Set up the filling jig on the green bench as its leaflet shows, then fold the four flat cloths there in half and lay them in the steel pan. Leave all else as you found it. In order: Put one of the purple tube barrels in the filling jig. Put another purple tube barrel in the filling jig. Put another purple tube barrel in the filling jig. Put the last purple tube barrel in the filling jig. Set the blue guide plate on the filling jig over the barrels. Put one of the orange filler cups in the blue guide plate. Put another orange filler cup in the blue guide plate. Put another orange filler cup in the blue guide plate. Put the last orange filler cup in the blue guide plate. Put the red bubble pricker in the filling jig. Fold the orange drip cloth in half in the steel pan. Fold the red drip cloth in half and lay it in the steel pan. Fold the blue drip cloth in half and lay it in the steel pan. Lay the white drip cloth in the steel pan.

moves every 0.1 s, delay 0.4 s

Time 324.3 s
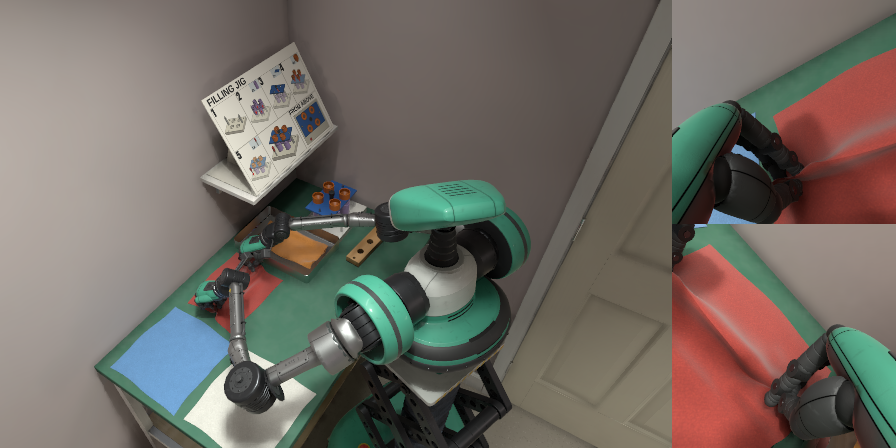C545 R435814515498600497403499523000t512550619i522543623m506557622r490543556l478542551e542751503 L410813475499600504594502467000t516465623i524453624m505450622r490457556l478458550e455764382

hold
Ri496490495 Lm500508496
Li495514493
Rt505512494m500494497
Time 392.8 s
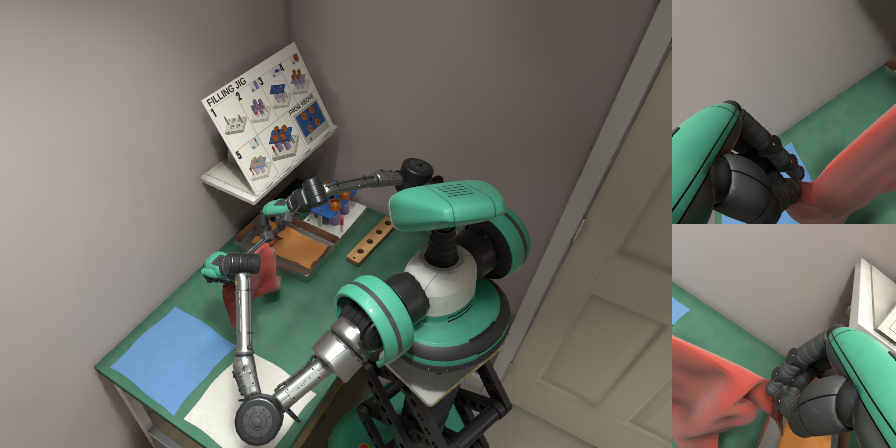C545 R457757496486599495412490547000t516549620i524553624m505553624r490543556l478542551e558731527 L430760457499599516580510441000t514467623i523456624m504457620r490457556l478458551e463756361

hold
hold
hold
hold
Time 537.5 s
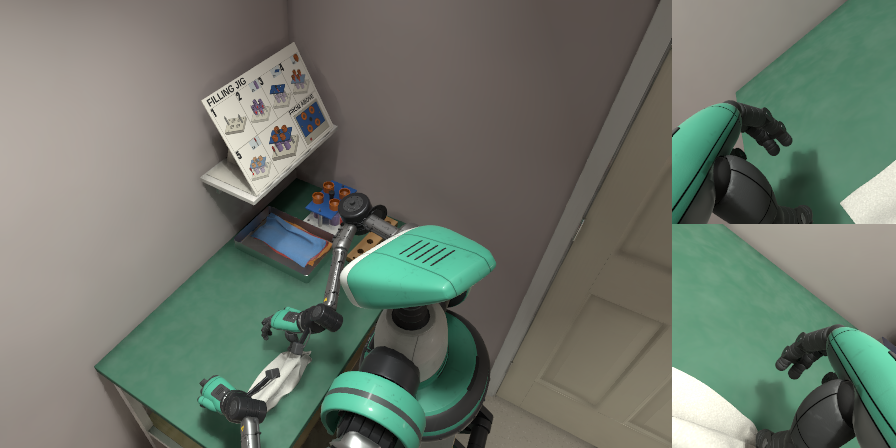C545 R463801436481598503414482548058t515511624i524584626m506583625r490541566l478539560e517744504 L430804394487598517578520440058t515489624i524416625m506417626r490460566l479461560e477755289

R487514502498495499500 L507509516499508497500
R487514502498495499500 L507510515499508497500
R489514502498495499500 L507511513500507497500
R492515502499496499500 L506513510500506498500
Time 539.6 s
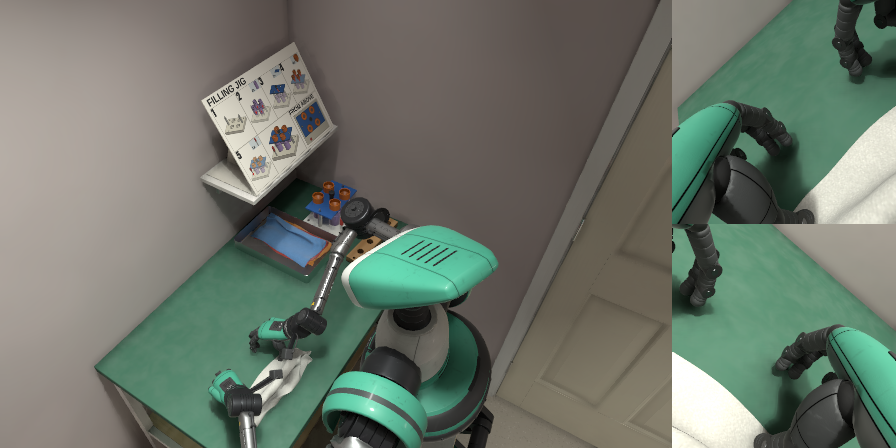C545 R453818438484599497408487537064t515505625i524584626m506583625r490541566l478539560e519749504 L434818406497599516566514426063t516494624i524416625m506417626r490460566l479461560e474769298

R481503514t498515500 L479504511t496484500
R480503514t498515500 L479503511t496484500
R480503514t498514500 L480503511t496485499
R480503514t498514500 L480503511t496487499
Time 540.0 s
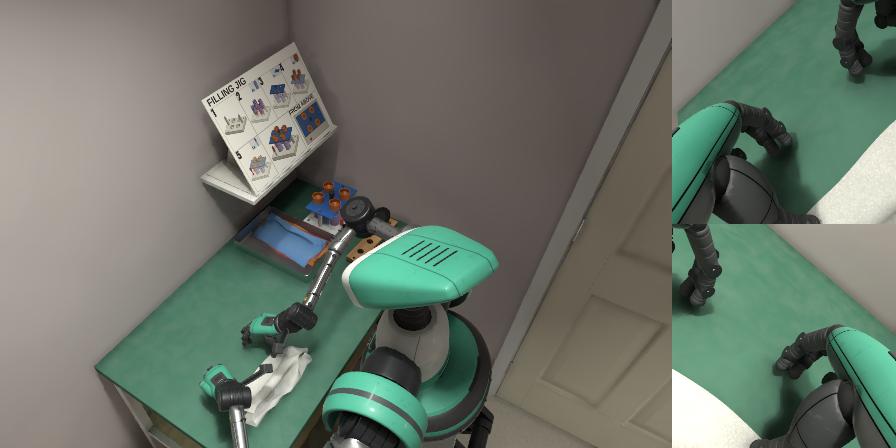C545 R447818442485599496408487537067t517502624i524584626m506583625r490541566l478539560e519748505 L428818410498599516566513426067t518499624i524416625m506417626r490460566l479461560e472772304

R481503514t498513500 L481503511
R482503514t498512500e497497498 L481503510t498495500
R483503513 L482503509t498496500
R484503511 L484503509t499498500
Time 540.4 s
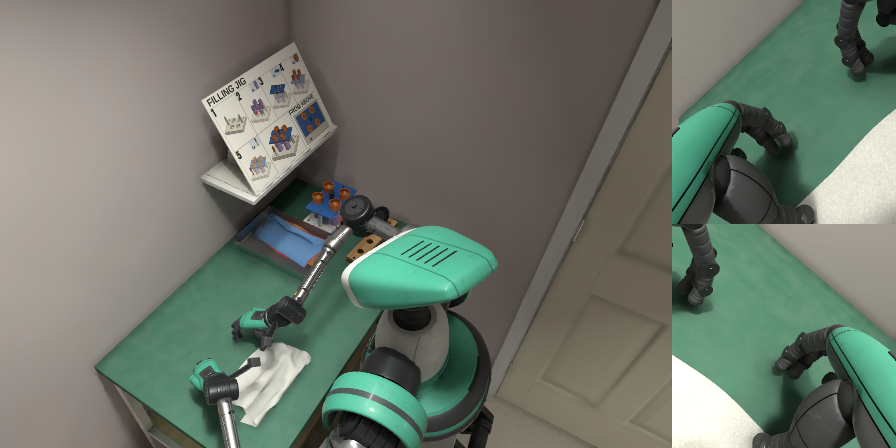C545 R439818447485599497408487538061t516507624i524584626m506583625r490541566l478539560e518747504 L420818414498599516566513426056t516488624i524416625m506417626r490460566l479461560e468774310

R488503509t499506499 L488503506t498498500
R492503507t499505499 L491503504
Rt499504499 Lt498497500
Rt499503500
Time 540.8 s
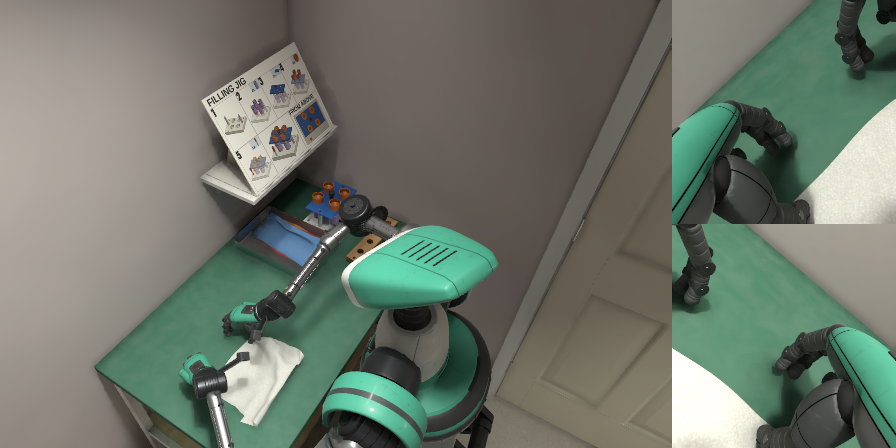C545 R432818452484599497408487537055t515514625i524584626m506583625r490541566l478539560e517746503 L413818418498599516566514426054t514485624i524416625m506417626r490460566l479461560e465775316

R498502502t499502500 Lt498496500
Rt499501500
Rt499500500
R497503502 L496504501
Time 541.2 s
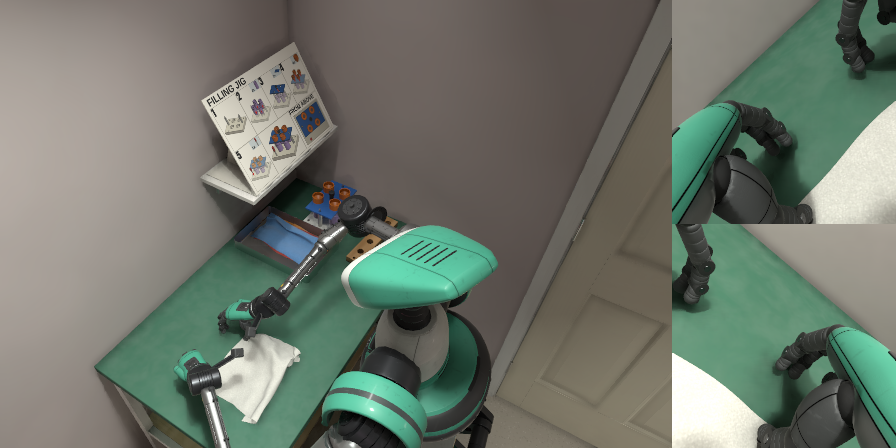C545 R429818454484599497408487538054t515515624i524584626m506583625r490541566l478539560e517746503 L409818420498599516566513426057t515489625i524416625m506417626r490460566l479461560e464776318

R494503503t499500500 L493504502t497496499
R491503504t499500500 L490504503
R487503505 L486503504
R484503507 L483503505501501501500
R482503508t499507500 L480503507
R480503508501500502500e493499494 L480503506
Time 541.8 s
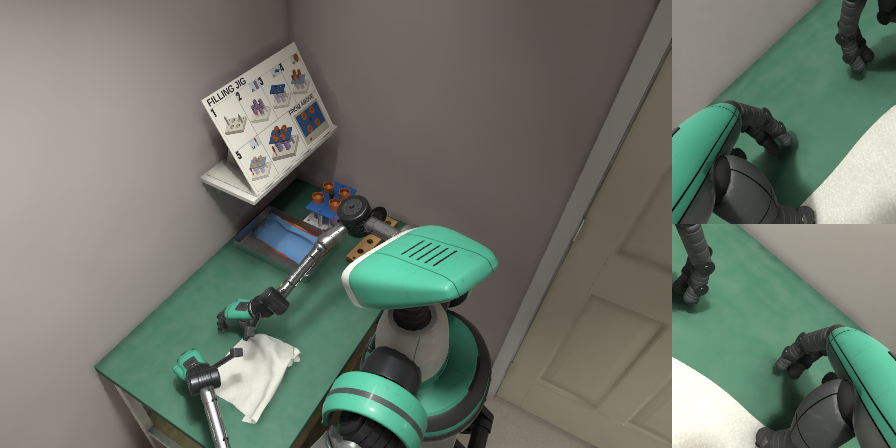C545 R428818454484599497408486538058t515511624i524584626m506583625r490541566l478539560e516746503 L408818420497599516566514426059t516491625i524416625m506417626r490460566l479461560e464776319

R480503508t499509500 L480502506t496496500
R480503508t500510500 L480502506501500501500
R480503507t500511500 L479502506
R481503506501500502500t501512500 L480502504
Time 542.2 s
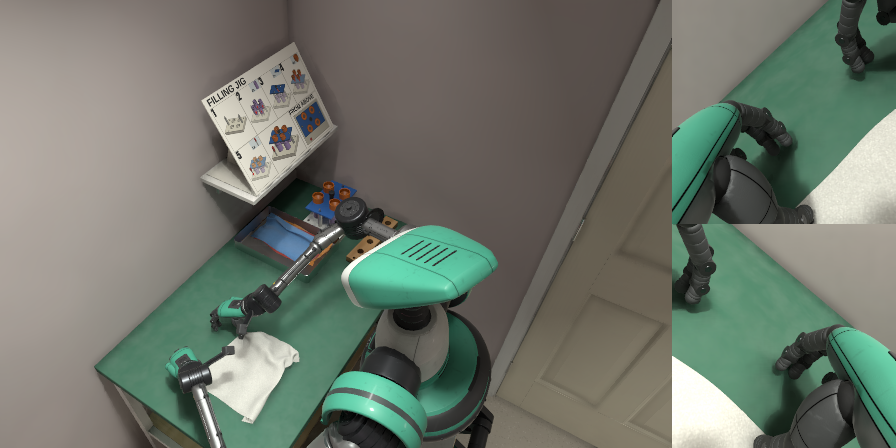C545 R422818456485599497408487538063t515506624i524584626m506583625r490541566l478539560e514746501 L402818422497599517566514426058t516490624i524416625m506417626r490460566l479461560e462776323

R481503505 L480502503501500502500
R480503503501501502500t501510500 L479502501t498497500
R480503501t502509500 L479502500501500502500
R479503500501500503500e490502487 L479502499
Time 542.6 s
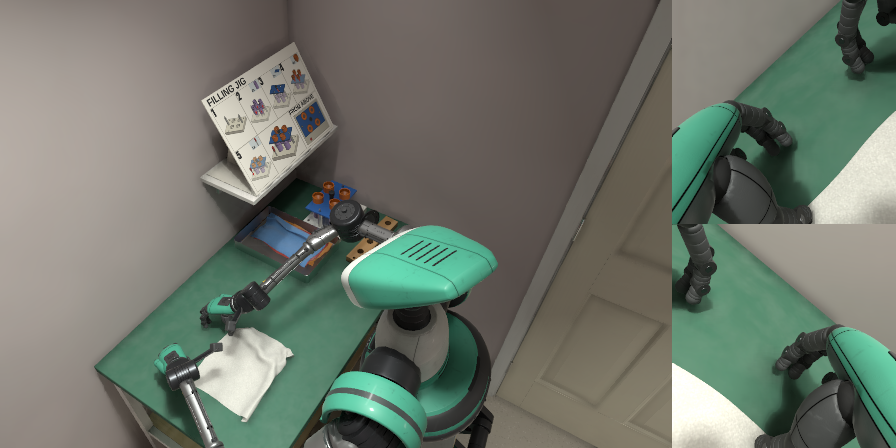C545 R414817459484599497408486537061t514507624i524584626m506583625r490541566l478539560e511746497 L394818424497598517566515426057t514489624i524416625m506417626r490460566l479461560e459775329

R479503500e490502487 L479502498502500501500t498498500
R481503500t504508500e491503487 L481502498502500501500
R485503499t504506500 L485502498t497499500
R488503499501500502500 L488502499
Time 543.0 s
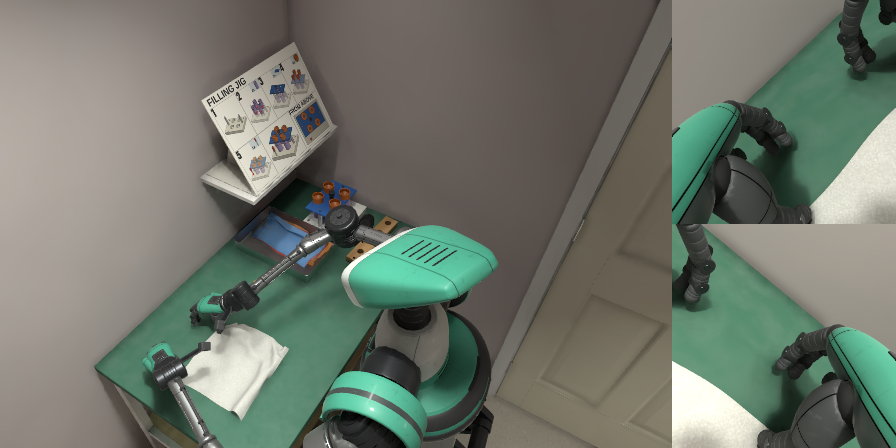C545 R406817460483598498409485538058t513511624i524584626m506583625r490541566l478539560e507747493 L386818425495598518565517426057t515489624i524416625m506417626r490460566l479461560e457774334

R492503500t503503500 L492502499501500501500
L495503499t496499500
Rt504503500
hold
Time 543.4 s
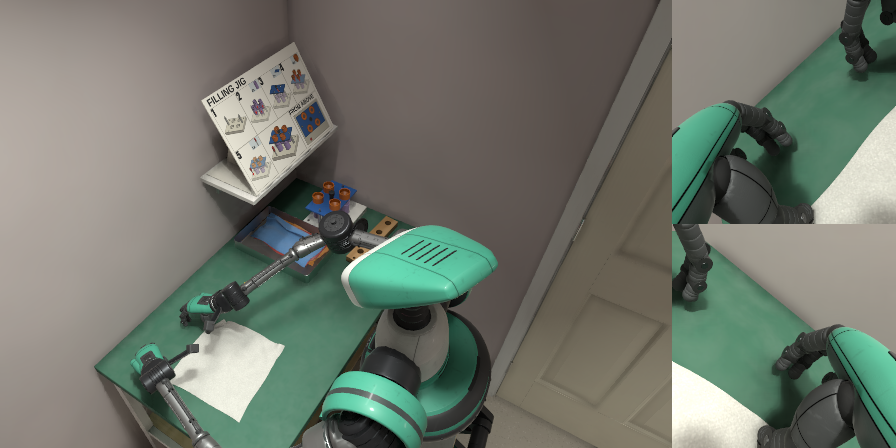C545 R399817459481598499409483537055t514514624i524584626m506583625r490541566l478539560e503748488 L379817424495598519565518427057t516489624i524416625m506417626r490460566l479461560e456772337

Rt504503500 Lt496499500
Rt504502500 L498502499
R498501500 L498499499
R498497500499501500500 L498495499
R499493500499500499500t503502500 L501489499500499500500t497500500
R501489502499500498500t500499500 L506484497t502501500
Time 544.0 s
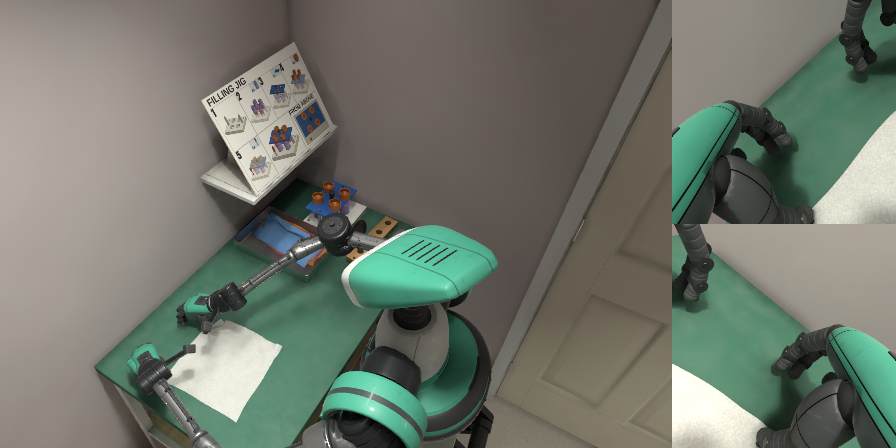C545 R397817459480598499409482537057t515512624i524584626m506583625r490541566l478539560e502748486 L377817424494598520565519427058t516490625i524416625m506417626r490460566l479461560e455772338

R505491505t498497500 L514486493499497499500t503501500e500495483
R508496507t497497500 L522491490498495497500
R508500508 L525494489497494496500
R508500508 L525495489497494496500
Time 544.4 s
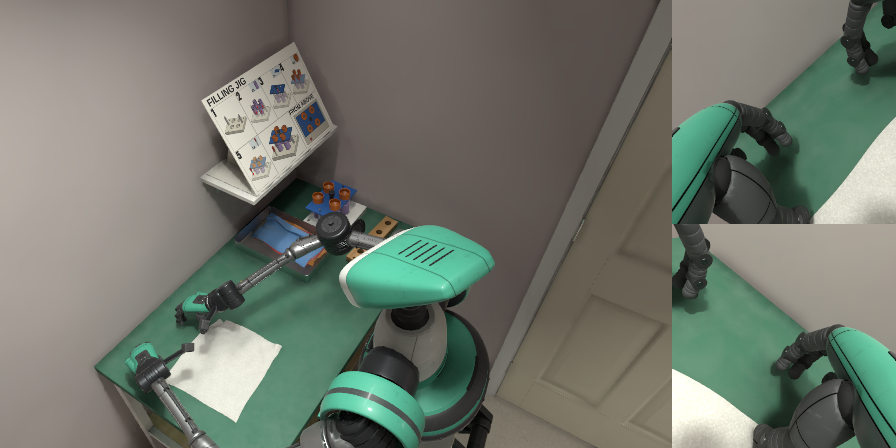C545 R397816460481598498409483537055t518514624i524584626m506583625r490541566l478539560e502747487 L377814424494598520566519427057t512489625i524416625m506417626r490460566l479461560e455772337

R508500508 L525495488498494496500
R508500508 L526495488497494496500
R508501508e506496508 L526495488497494496500
R508502507 L525496489498494497500
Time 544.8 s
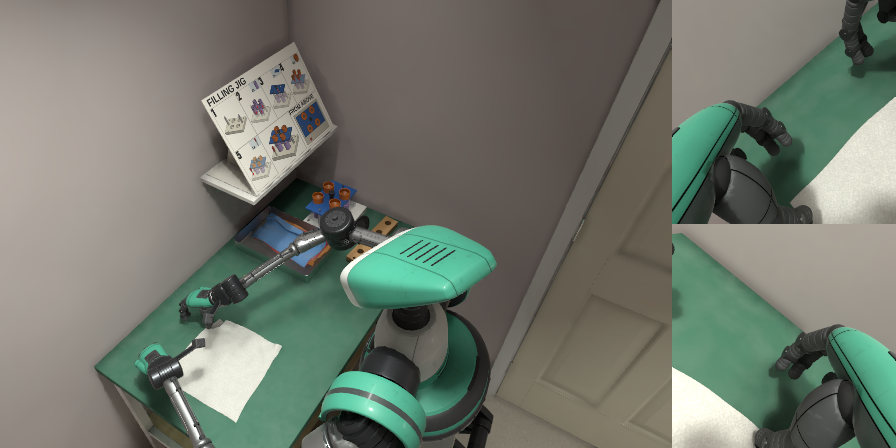C545 R400814463482598498409484537058t515511624i524584626m506583625r490541566l478539560e504746490 L387810420496599517572514432058t515490625i524416625m506417626r490460566l479461560e456771329

R505504505 L525500489498492497500
R503507501 L526502490497491496500
R502508500 L524504491498492496500
R501506500 L520503492498494497500
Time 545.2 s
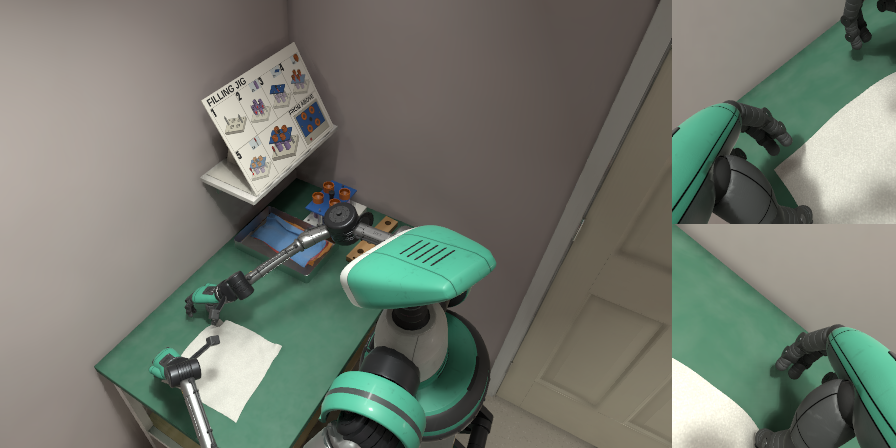C545 R403814466482598498409484537058t515511624i524584626m506583625r490541566l478539560e507745494 L398808415500599513579509439058t515490625i524416625m506417626r490460566l479461560e459771321

R501505500 L515502494498495498500
R501503500 L510502497499497499500
R501503500t500499500
L501500500
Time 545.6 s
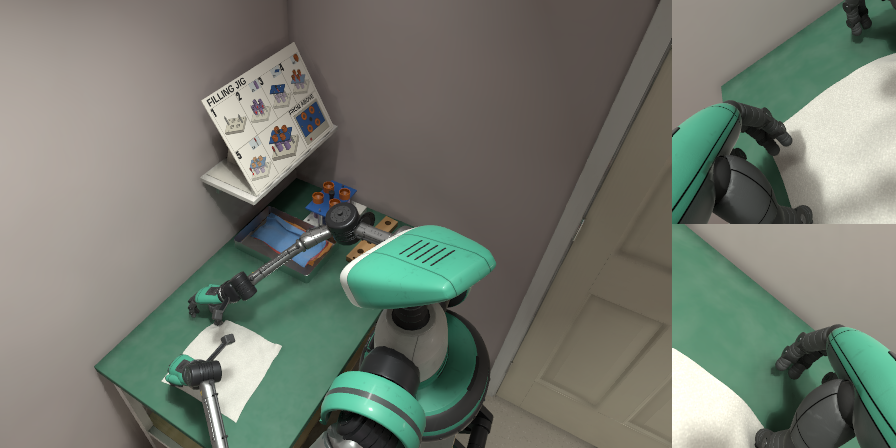C545 R405817467482598498409484537058t515511624i524584626m506583625r490541566l478539560e508746495 L409809411502599511586504449058t515490625i524416625m506417626r490460566l479461560e463771315

hold
hold
hold
Rt500498500
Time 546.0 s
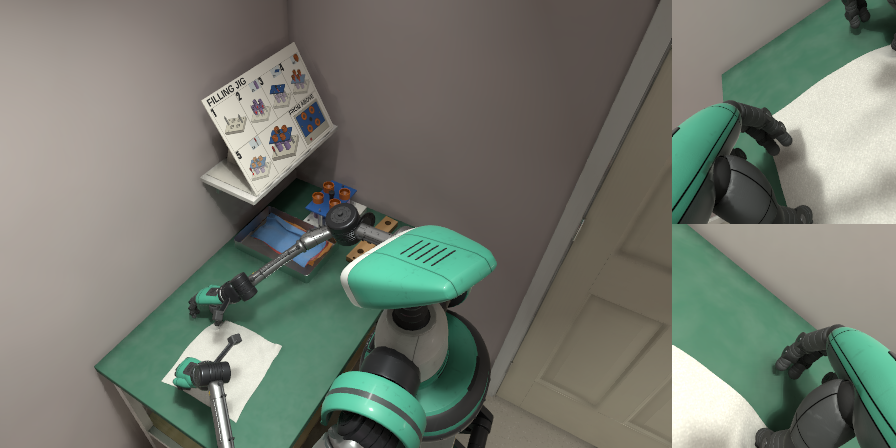C545 R405817467482598498409484537057t515511624i524584626m506583625r490541566l478539560e508746495 L413810409503599510588502452058t515490625i524416625m506417626r490460566l479461560e464772314

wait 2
L499500501
Rt499497501
L500500500
hold
R500503501t499497500 L500500500500499500500
R498504503
R496504505
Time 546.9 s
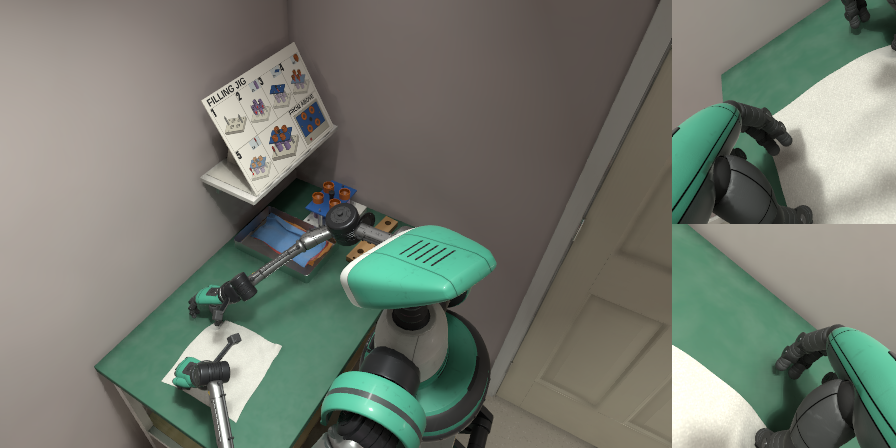C545 R405817467482598497409484537058t515511625i524584626m506583625r490541566l478539560e508746495 L412810410503599510588502452058t515490625i524416625m506417626r490460566l479461560e464772314

R494503508501500501500
R492503510t498501499
R492503511t496505499
R493503510t496507500
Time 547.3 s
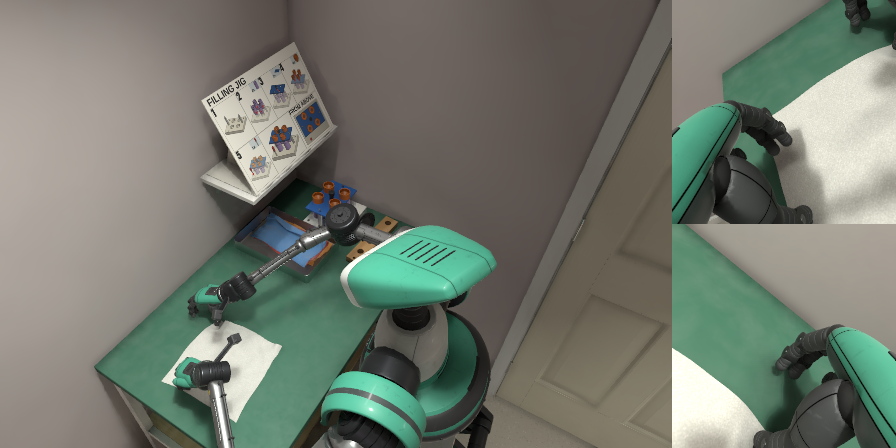C545 R404817468482598497409485537061t516508625i524584626m506583625r490541566l478539560e508746495 L412810409503599510588502453058t515490625i524416625m506417626r490460566l479461560e464772314

R493503509501500502500t496509500
R495503506t496510500
Rt496512500
R499503503t496512500
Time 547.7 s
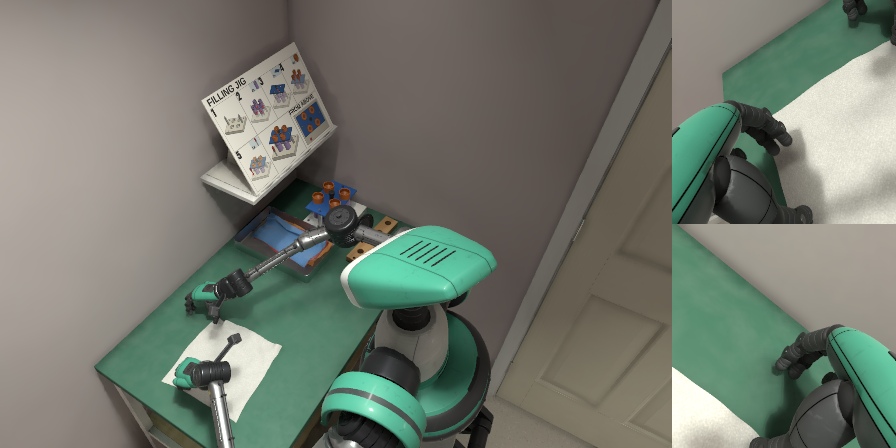C545 R401817471482598498409484537065t517503624i524584626m506583625r490541566l478539560e507747494 L412810409503599510588502453058t515490625i524416625m506417626r490460566l479461560e464772314

Rt496512500
Rt496512500
hold
hold
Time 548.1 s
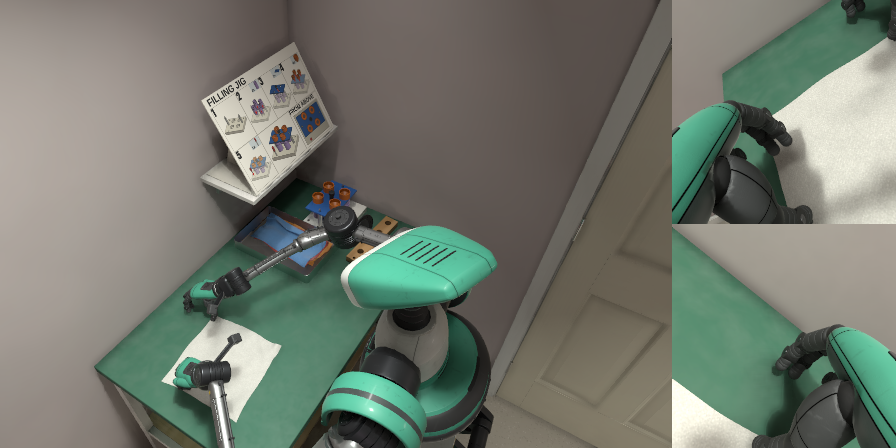C545 R400817472481598498409483537063t516506624i524584626m506583625r490541566l478539560e507747493 L412809409503599510588502453058t515490625i524416625m506417626r490460566l479461560e464772314

hold
R499500502 Lt500501500m500499500
R500497501t498505500
R501491500
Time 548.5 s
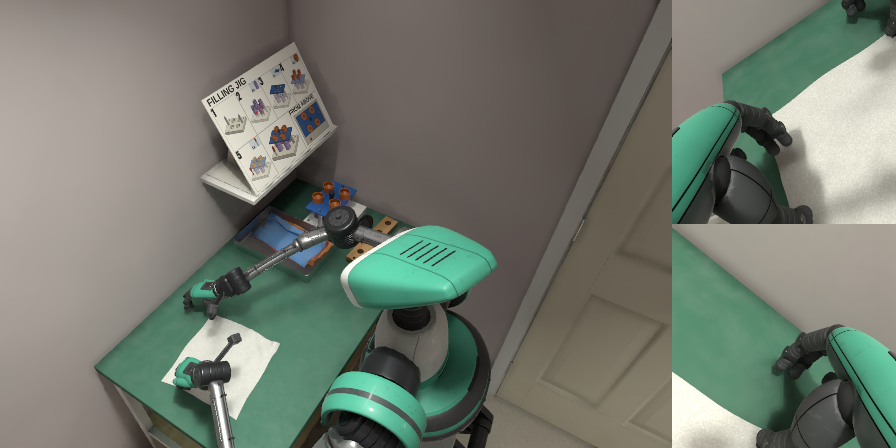C545 R400817472481598498409483537057t514512624i524584626m506583625r490541566l478539560e507747493 L412809409503599510588502453058t515490625i524416625m506417626r490460566l479461560e464772314

R505486497500500500500t502495500e502489505
R512487494499500498500t503493500 L501500499
R517490491498500497500
R521494489498500497500 L501502500500499500500
R522494488498500497500 L501502500
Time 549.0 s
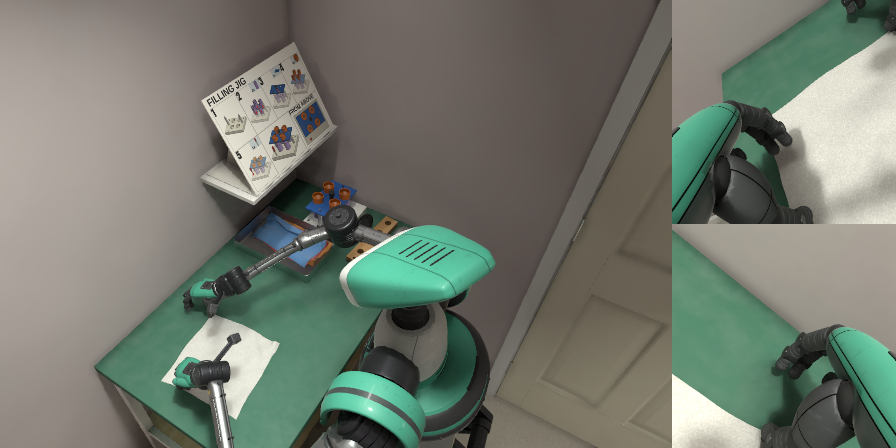C545 R400816472481598498409483537052t512517624i524584626m506583625r490541566l478539560e507747494 L412810410503599510588502453059t515490625i524416625m506416626r490460566l479461560e464772314

R523495488498500496500 L502501500500499500500
R523495488498500496500e508493509 L501501499500499500500
R523497487498499496500e508493508
R522500487498500496500e507496506 L500502500
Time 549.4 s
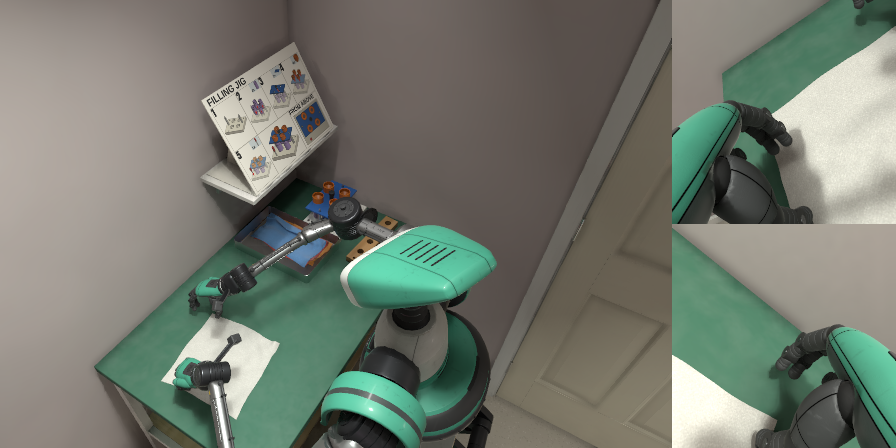C545 R407811469484599496408486538058t515510624i524584626m506583625r490541566l478539560e510743498 L412810409503599510588502453059t514490625i524416625m506416626r490460566l479461560e464772314

R522502487499500497500 L500502500500499500500
R522505486500500497500 L501503500
R522505486500500497500 L501502500
R521505486499500497500 L500502500
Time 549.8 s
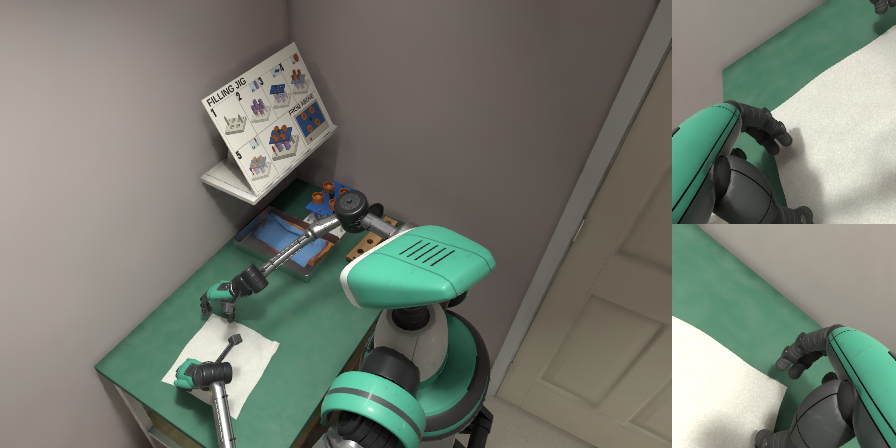C545 R417810464489599494408492538058t515510624i524584626m506583625r490541566l478539560e514740502 L413811409503599510589502454059t514490625i524416625m506416626r490460566l479461560e464773314

R519508487499500497500 L500505500
R515511490500500498500e500502500 L500509500
R509514494 L500513500
R503515498 L500514500
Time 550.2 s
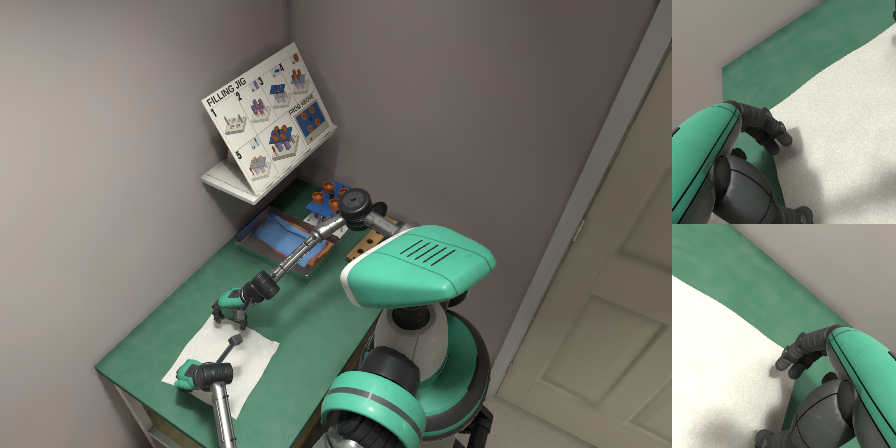C545 R427811458492599493408496538058t515510624i524584626m506583625r490541566l478539560e517741504 L413812409503599510589502455059t514490625i524416625m506416626r490460566l479461560e464773314

R500512500 L500512500
R500508500 L501508500
hold
L501503500
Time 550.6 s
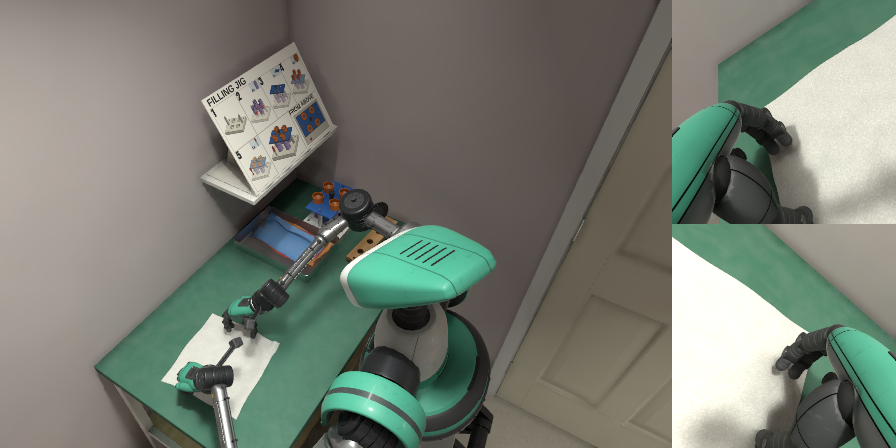C545 R433816454495600492408498538058t515510624i524584626m506583625r490541566l478539560e517742505 L413816409503599510589502455059t514490625i524416625m506416626r490460566l479461560e465774314

Rm500501501 Lt501500500m501500500
Rt500499500
Rt500503500i500498500m500498501 Lt501497500i500503500m501503500
Rt500505500i500495500m500495500 Lt501495500i500505500m500505500
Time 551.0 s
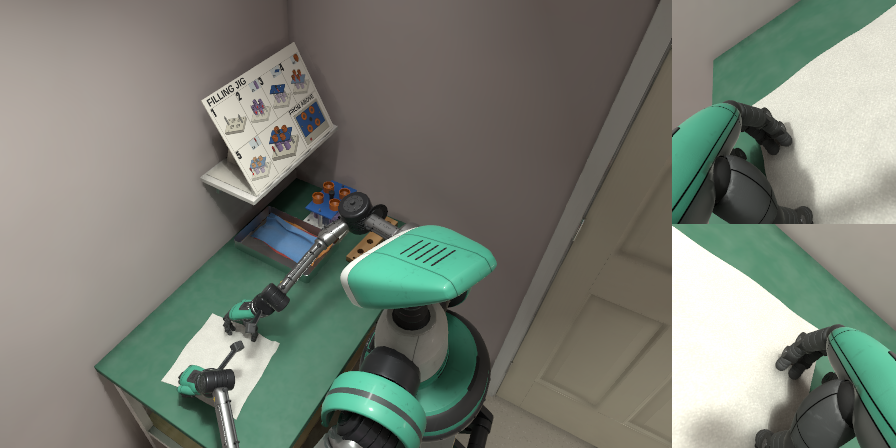C545 R433819454495600493408498538058t515510624i524584626m506583625r490541566l478539560e517744504 L413819409503599510589502455059t514490625i524416625m506416625r490460566l479461560e466775314

Li500505500
Rt500505500i500495500m500495500 Li500505500m500505500
Ri500495500 Li500505500m500505500
Ri500494500m501500500 Lt500495500i500505500m500505500
Rt500504500i500494500 Lt501500500i500505500m500505500
Rt500504500i500494500 Li500505500m500505500
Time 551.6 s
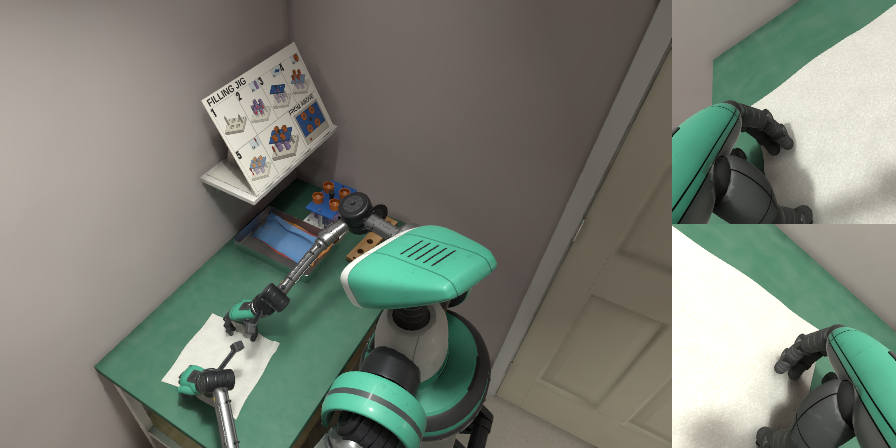C545 R433819454494600493408498538053t515513624i524579626m506582625r490541566l478539560e517744504 L413819409503599510589502455055t515489624i524421625m506417625r490460566l479461560e466775314

Rt500505500i500494500 Li500504500m500505500
Ri500494500 Li500504500m500506500
Rt500505500i500494500m500500501 Li500504500
Ri500494500 Li500504500m500501499
